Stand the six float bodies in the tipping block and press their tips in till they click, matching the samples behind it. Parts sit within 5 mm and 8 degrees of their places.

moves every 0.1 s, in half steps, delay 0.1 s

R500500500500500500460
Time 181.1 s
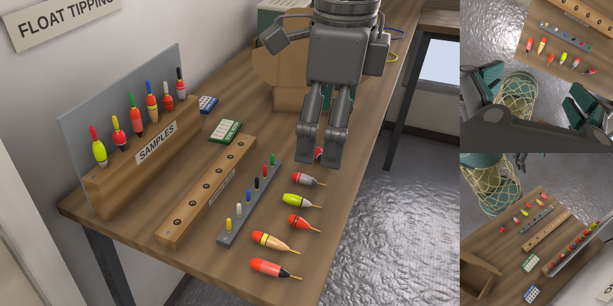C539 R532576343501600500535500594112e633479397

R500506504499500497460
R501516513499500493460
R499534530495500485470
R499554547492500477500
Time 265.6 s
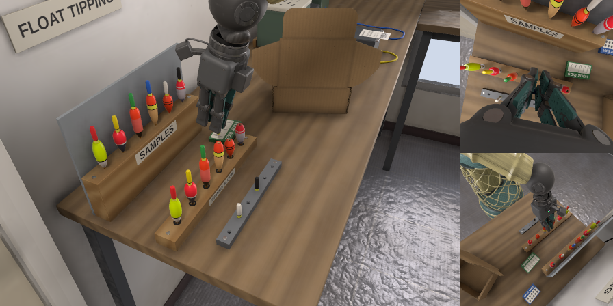C539 R492602395477597512548500588007e613493402

R501504498e498500499
R500504500e500502500
R500502500e500502500
hold
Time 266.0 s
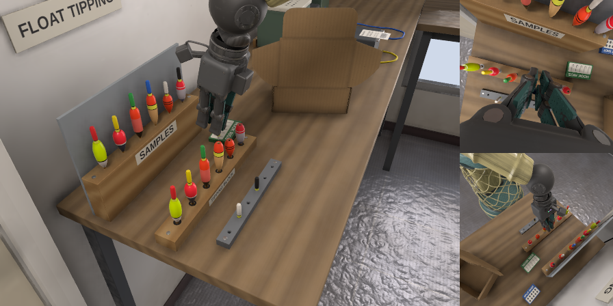C539 R492603395477597513548500588007e613494401

hold
R500502500498498499500
R497502501496498500500
R497502501
hold
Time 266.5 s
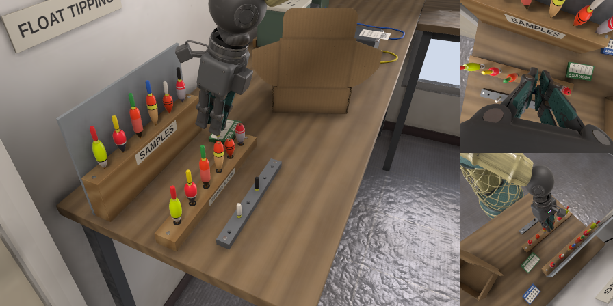C539 R492603395477597511547501588007e613495403

hold
R501500498
hold
hold
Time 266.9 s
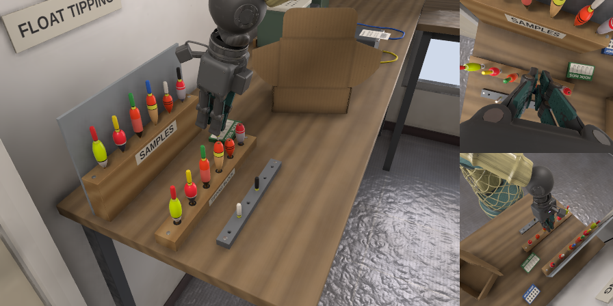C539 R492604395477597511547502588007e613495403

R501504498
R501510498
R499516497
R497518497
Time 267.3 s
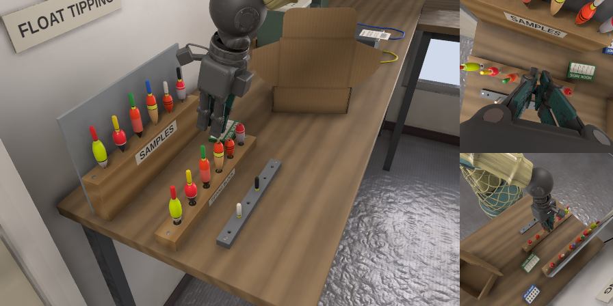C539 R492605395477597510547502588007e613495403

R497518497
R497516497
hold
R500508500
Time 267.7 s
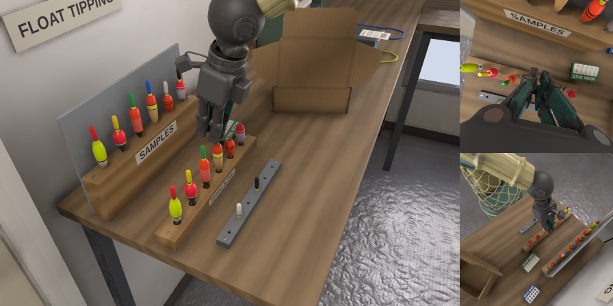C539 R492608394477597510547502588007e611496402

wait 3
R500508500500502500517
hold
R500508500500500500500
hold
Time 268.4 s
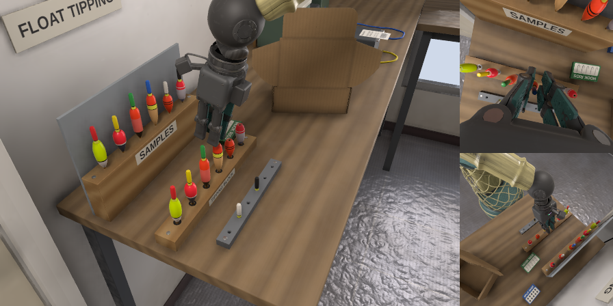C539 R492609394477597511547501588024e610496402

hold
hold
hold
R500498500
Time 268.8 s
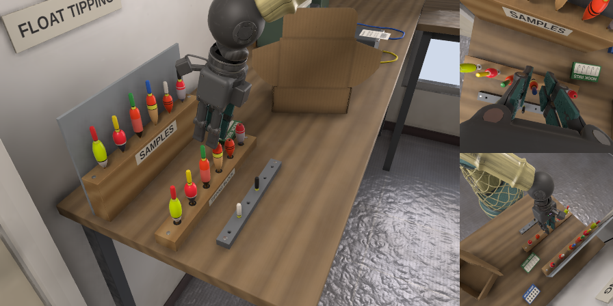C539 R492609394477597511547501588024e610496402

R503492499
R510482496
R523472481500500500503
R536464458e531466487
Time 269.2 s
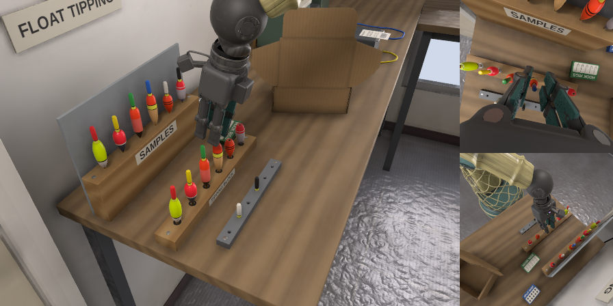C539 R493607393477597511547501588024e612495402

R539476436e523462475
R527510420503500499500e497470460
R514540415e472484452
R508558419e461494452
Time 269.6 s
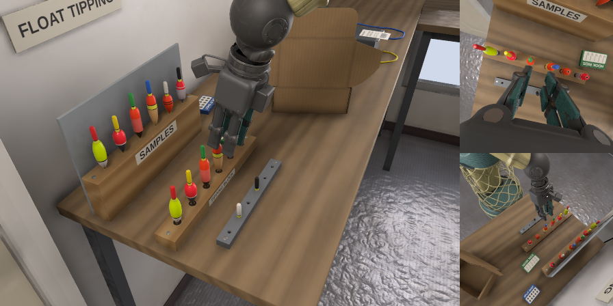C539 R500605379477597512547500588027e615488396

R505558433
R504556452
R502556468
R501558486e467516485
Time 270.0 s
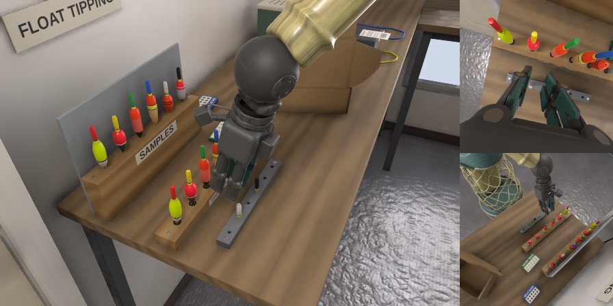C539 R501618366478597512547500588027e606487386

R500552496e471518493
R500538500e480514496
R500522500e488508497
Re496504499
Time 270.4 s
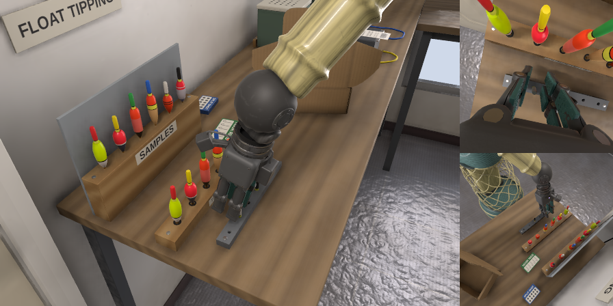C539 R501628365478597512547500588027e600490383

hold
hold
hold
R501500498502500501472
hold
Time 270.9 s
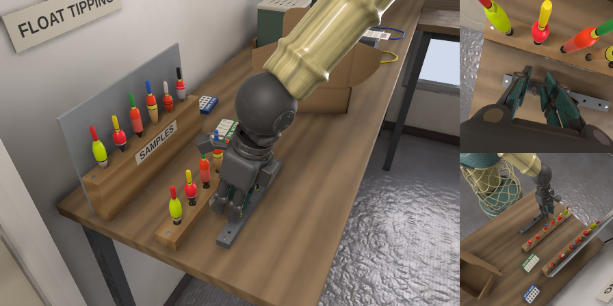C539 R501629365477597512547500588027e599491383

hold
hold
hold
hold
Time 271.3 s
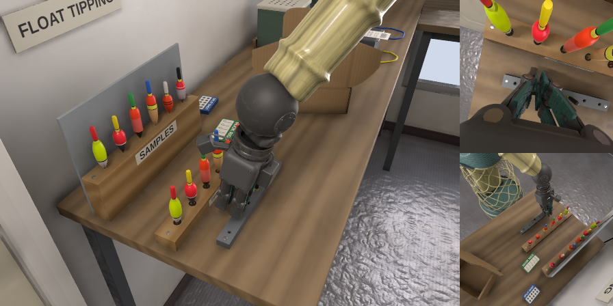C539 R501629365477597513547500588007e599490382

R500492500
R500480500
R503462508e526492521
R507442526e543488537
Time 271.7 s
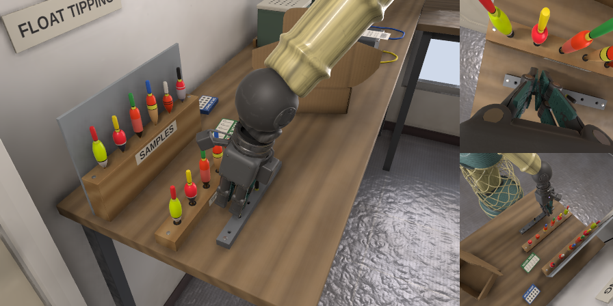C539 R501626365477597513547500588007e600490382

R510432551e554486547
R513434570
R515442581
R515446588
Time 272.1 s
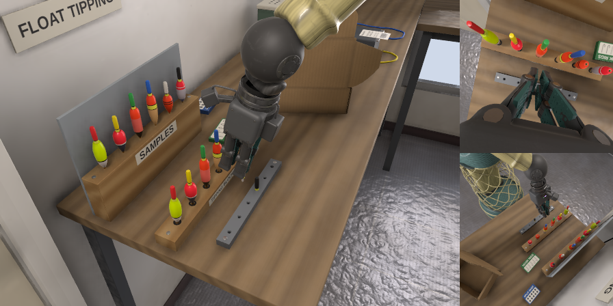C539 R503613375477596512547500588007e612487392

R511452591e553510556
R503462594501500498500
R489484586
R468516563
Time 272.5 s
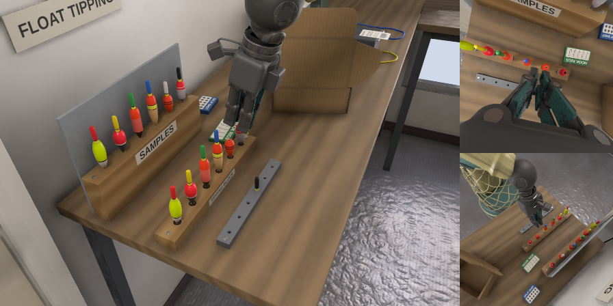C539 R505602398477597512547500588007e623489404

R458534539
R463532522e467530508
R478522511e478520506
R492512503
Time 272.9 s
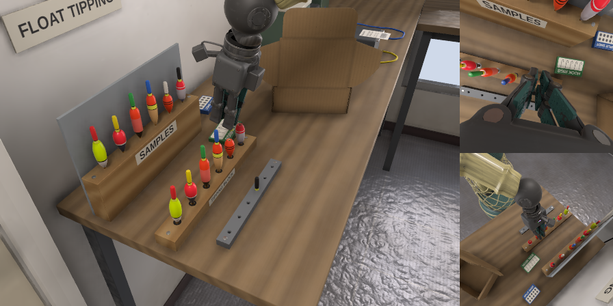C539 R498608406478597512547500588007e618496408

R498506499
R499504497
R500504500
R500502500
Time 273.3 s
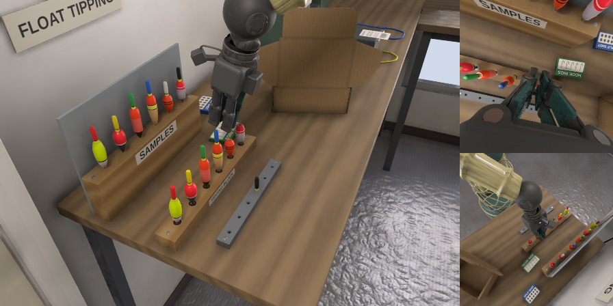C539 R497610406478597512547500588007e616497408

hold
hold
R498504499497500501500
R496510500
R497512501
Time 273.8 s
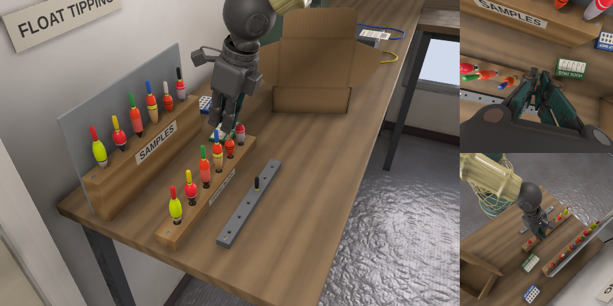C539 R497610406477597512547500588007e616497409

R498512499
R501512496
R501516496
R501516498
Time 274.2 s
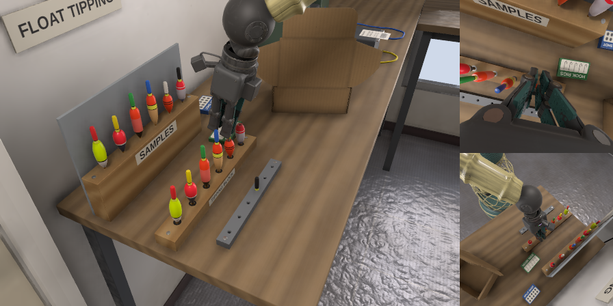C539 R497614406477597511547501588007e615499409

R501516498
hold
hold
hold
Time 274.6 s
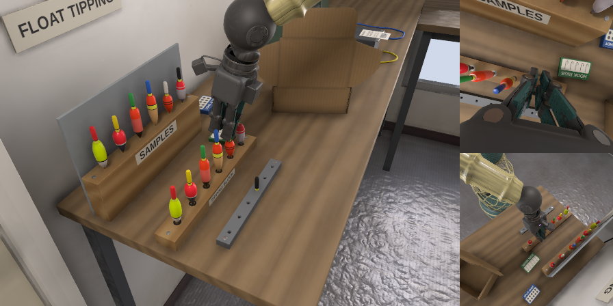C539 R497615406477597511547501588007e614499408

hold
hold
R500512500498500499517
hold
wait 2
